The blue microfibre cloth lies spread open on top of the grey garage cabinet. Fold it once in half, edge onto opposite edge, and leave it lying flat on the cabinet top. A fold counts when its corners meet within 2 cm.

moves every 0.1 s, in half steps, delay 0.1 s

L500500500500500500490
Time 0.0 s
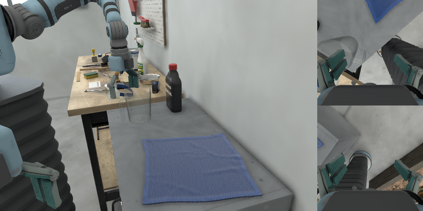C524 R448565300500600500452500412120e398526328 L462576461500600500451500413120e438481502

L506472498500492496500
L513432495500480489479
L513416495497472488500
L507424497496468489488
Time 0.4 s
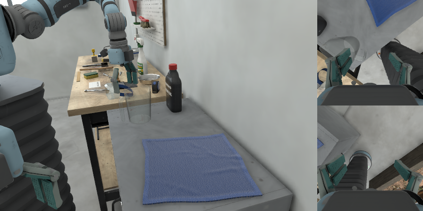C524 R448565300500600500452500412120e398526328 L465565460506600500463502407099e433480506

L505454496492466490500
L503488492486468492485
L504522488481470495500
Re500500500 L508546482480472497488e495658532
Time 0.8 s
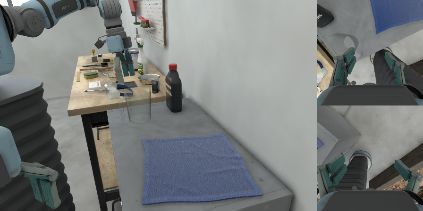C524 R448565300500600500452500412120e398526328 L465560458513599492486494401077e429495515

Re499500498 L508560476480472499500e497628510
L504566473483470500490e493616498
L504562473486470501500
L506558476488468503489
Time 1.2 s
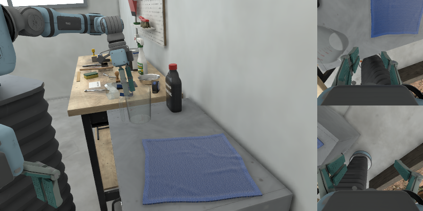C524 R448565300500600500452500412120e398526328 L467575452515597480510479403057e428522515

L510556481491466504500
L516552485496466506489
L521548488499468509500
L522544489500468511495
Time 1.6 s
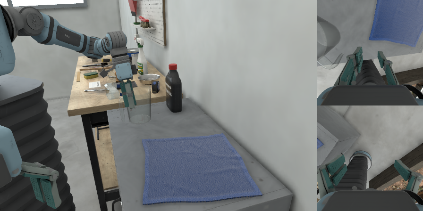C524 R448565300500600500452500412120e398526328 L470585449515597480531477408040e425545505

L524540490502468510500
L526538490504468509500
L525540486506466509500
L522544485507466508500
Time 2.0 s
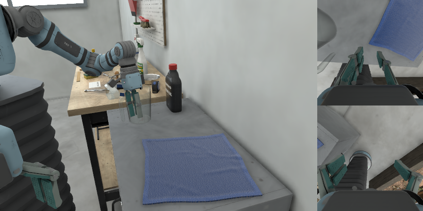C524 R448565300500600500452500412120e398526328 L476594447511598485554482418037e426558491

L518548485508468510500
L512552482510468509500
L504548483509474507500
L499538487508480503500
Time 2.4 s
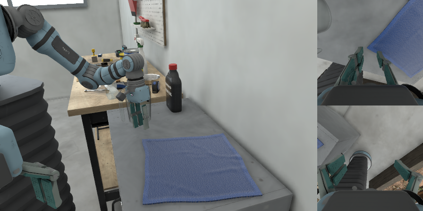C524 R448565300500600500452500412120e398526328 L479605443505600493573492432037e426566477

L499524492507486502500
L499510496
hold
hold
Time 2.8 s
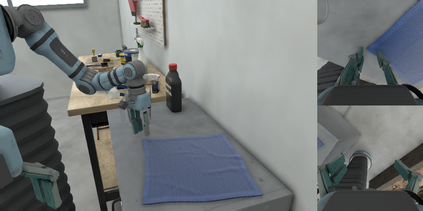C524 R448565300500600500452500412120e398526328 L479607442505600496576494435037e426567473

L500504500
L497522499
L495540498500498500500
L496538500
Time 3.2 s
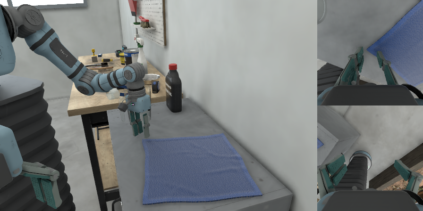C524 R448565300500600500452500412120e398526328 L478613442505600496576494435036e424569472

L498526501
L503512497
L508504493500500500487
L510500492
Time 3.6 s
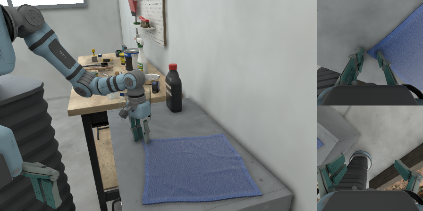C524 R448565300500600500452500412120e398526328 L479616441505600496576494435033e423569470

L510500492499500498478
L508502493
L506502493500500500492
L505502496500500500494
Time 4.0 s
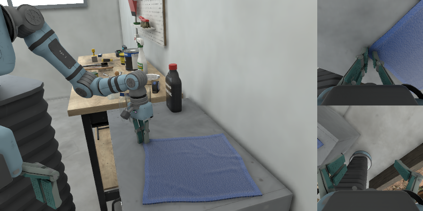C524 R448565300500600500452500412120e398526328 L481616440505600496576493435005e424569468

L504502499
L504500499
L503498497
L500480500
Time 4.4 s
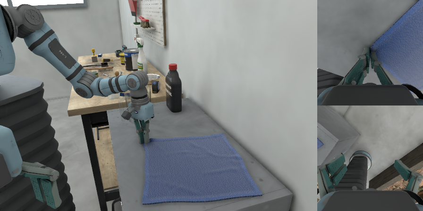C524 R448565300500600500452500412120e398526328 L481615439505600496576493435003e425569467

L492464507
L471470524
L451484541
L448502544498500501500
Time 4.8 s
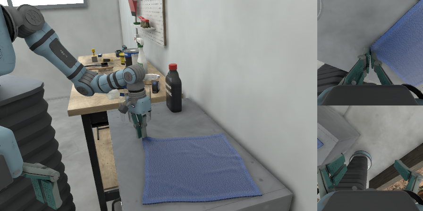C524 R448565300500600500452500412120e398526328 L476610444506600496576492436003e422568476

L460514535
L478514520
L491506506
hold
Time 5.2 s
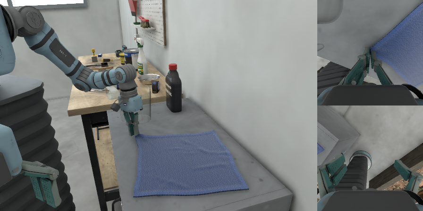C524 R448564301500600500452500412120e398526328 L471612448506600495576492436003e418568483

hold
hold
L491500510
L483500517
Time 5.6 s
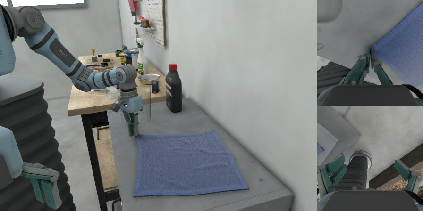C524 R448565300500600500452500412120e398526328 L470612449505600495576492436003e418567484

L481496518
L484488513499500498500
L500468489500504489500
L518450463501510480500
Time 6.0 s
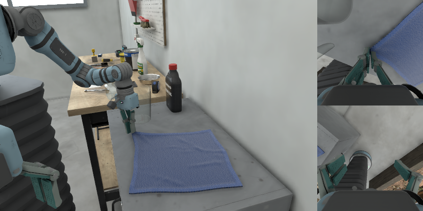C524 R448564301500600500452500412120e398526328 L468607449512599495574488434003e416566489

R499500498 L532434449498516477500
L537426447491518478500
L541422445486520480500
L537424447483522485500
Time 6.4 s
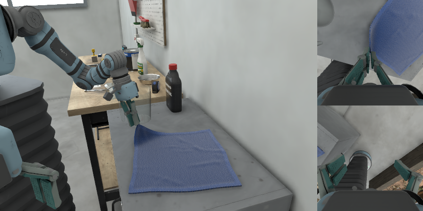C524 R448565300500600500452500412120e398526328 L475594439524596487563474427003e422566483

L529424441480526488500
L517426435479528491500
L505436425481530495500
L498450417481530497500
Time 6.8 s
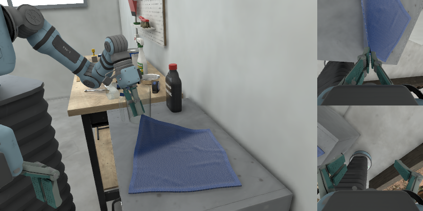C524 R448564301500600500452500412120e398526328 L478579426526592470546461420003e430563476

L495472405481532497500
L494494402482532498500
L493516406487528501500
L492526415491524499500
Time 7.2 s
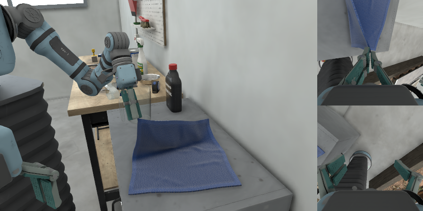C524 R448565300500600500452500412120e398526328 L477577406517588455528452417003e431566458

L494520446496514500500
L497506482497504499500
hold
hold
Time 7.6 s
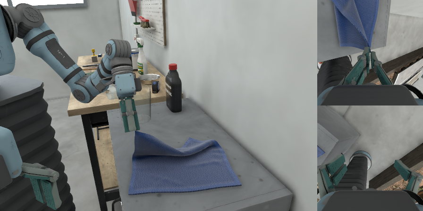C524 R448565300500600500452500412120e398526328 L476579399515587452522450416003e429568452

hold
hold
hold
hold
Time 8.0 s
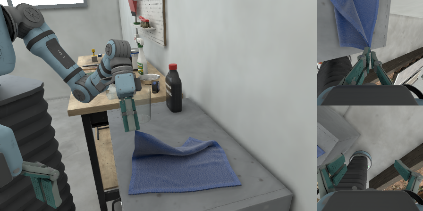C524 R448565300500600500452500412120e398526328 L476579399515586452522450417003e429568452

hold
hold
hold
hold
L498526473503502501500
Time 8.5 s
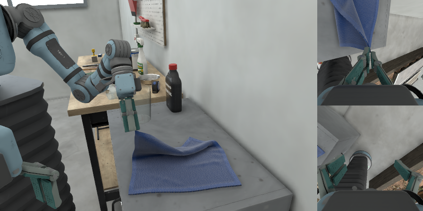C524 R448565300500600500452500412120e398526328 L476579399515586452522450417003e429568452

L494554446508502503500
L491572435510502505500
L491576439510500503500
L491582450510498503500
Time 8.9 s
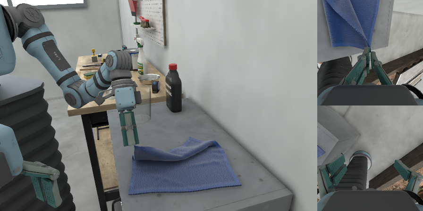C524 R448565300500600500452500412120e398526328 L476591389512589456522455414003e422570438

L493588460510496503500
L495578472507496502500
L495560483504494500500
L497534493
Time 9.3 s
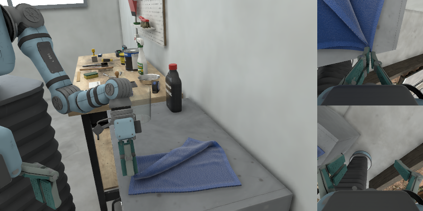C524 R448565300500600500452500412120e398526328 L475608381510592462525461412002e418570431

L497512499502498499500
hold
hold
L497498493
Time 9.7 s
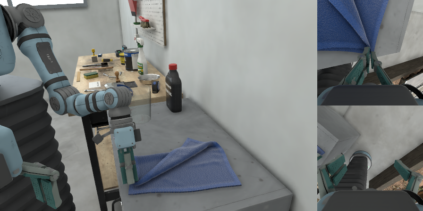C524 R448565300500600500452500412120e398526328 L474611380511592463527462412002e417570431

L492496486
L493498488
L494502491500500500515
L496498495
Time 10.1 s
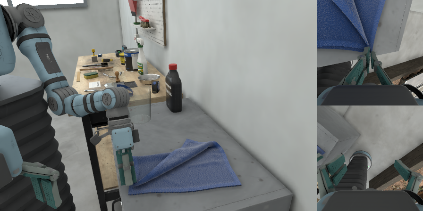C524 R448565300500600500452500412120e398526328 L473611378511592463527462412003e416570429

L497490499500500500529
L498486501
L501484502500500500508
L500468504
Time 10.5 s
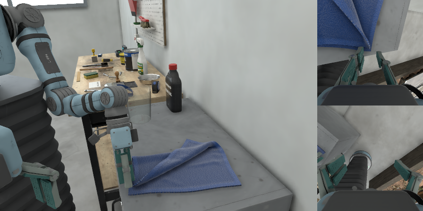C524 R448565300500600500452500412120e398526328 L473609377511592463527462412036e416569428

L502448506498500501500
L518426502490496495500
L537410496483494489500
L543400496480494488500
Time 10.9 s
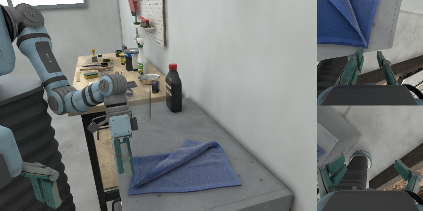C524 R448565300500600500452500412120e398526328 L475596378514590459527457414036e420568429

L539396500478494487500
L530396501478496487500
L525392503478498487500
L519388505479500485500
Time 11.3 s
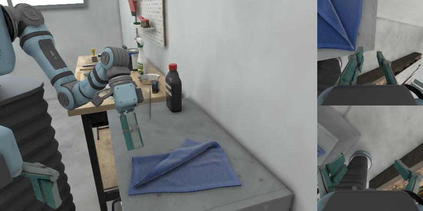C524 R448565300500600500452500412120e398526328 L483574378524581447526442423036e428564432

L514388508479502485500
L504390511481504484500
L497390514483506483500
L488392518483508483500
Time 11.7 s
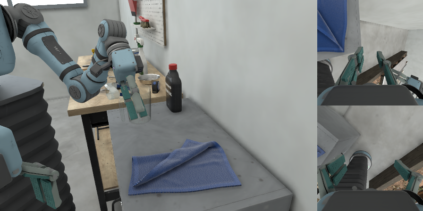C524 R448565300500600500452500412120e398526328 L484551380532570436517429432036e437558436

L481394523485510482500
L471398531488512479500
L465404537491516478500
L467422552501518480500
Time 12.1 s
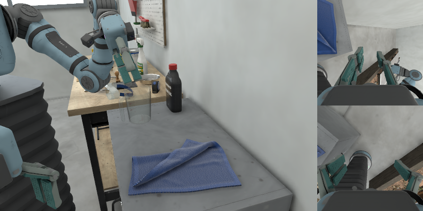C524 R448565300500600500452500412120e398526328 L480529386536558427502421438036e445551444

L474442566511520483500
L511490567517516495500
L549534560518508508500
L570562552517502515500
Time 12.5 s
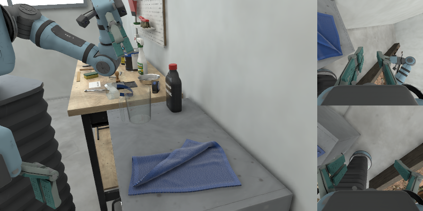C524 R448564300500600500452500412120e398526328 L479522399533561428489427433036e452543460

L571572543517498515500
L567578540516496513500
L561580540517494511500
L554582545520494512500
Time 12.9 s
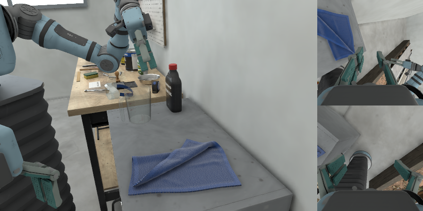C524 R448565300500600500452500412120e398526328 L494537408525572436497434425036e450544466

L551582549521494509500
L551580553524498508500
L552570555530500505500
L555534553535502501500
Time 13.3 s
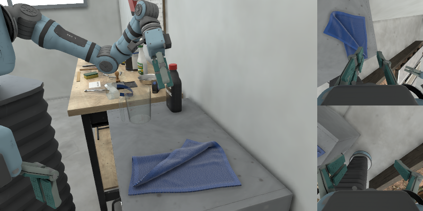C524 R448564300500600500452500412120e398526328 L505555418520583448502447415036e450543465

L559498546538502498500
L557492546539498500500
L552506550540496504500
L537532556540496508500
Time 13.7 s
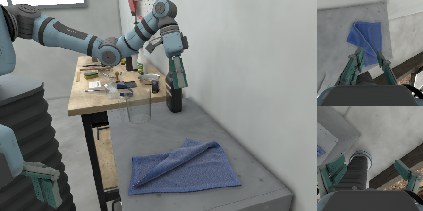C524 R448565300500600500452500412120e398526328 L517557429517594470502470405036e457531455

L518550557537498511500
L508548546530500510500
L501534534522500506500
L498516516512500502500
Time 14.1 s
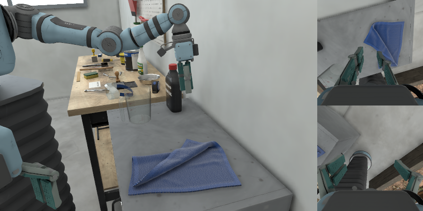C524 R448565300500600500452500412120e398526328 L521567440508599494503493400036e459525451

L499504503
L500500500
hold
hold
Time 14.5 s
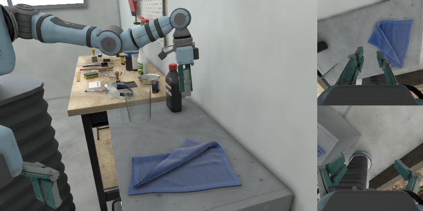C524 R448565300500600500452500412120e398526328 L521568440508600495503495400036e459525451

R500506500e500506500 L500506500e499506498
R500518500e500518500 L500518500e499516498
R498530501e500532500 L500530500e499530498
R500542500e500542500 L500540500e500540500
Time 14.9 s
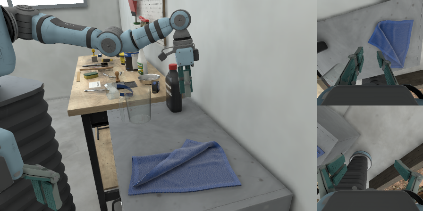C524 R448568300500600500452500412120e398529328 L521571441508600495503495400036e458529451

R500550500e500548500 L500550500e500548500
R500548500e500548500 L500550500e500548500
R500546500e500546500 L500546500e500546500
R500542500e500542500 L500540500e500542500
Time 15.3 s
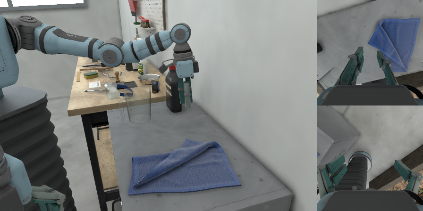C524 R448578300500600500452500412120e398540328 L521581440508600496503495400036e458539451

R498542501e500542500 L498540501e500542500
R498538501e500540500 L498538501e500540500
R500538500e500540500 L500538500e499538498
R500540500e500542500 L500540500e501540497
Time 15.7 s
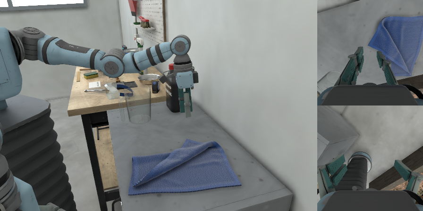C524 R448588300500600500452500412120e398549328 L521591441508600495503495400036e458548451

R500542500e500544500 L500542500e499542498
R500542500e500542500 L500542500e500544500
R500542500e500542500 L498542501e500544500
R498540501e500542500 L498540501e500542500
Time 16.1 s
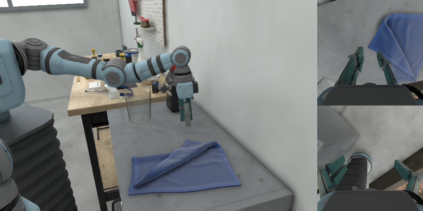C524 R448597300500600500452500412120e398558328 L521600440508600495503495400036e458557451

R498536501e500540500 L500536500e499538498
R500532500e502536499 L500532500e501536497
R500524500e502530499 L499524498e501530497
R500512500 L500512500
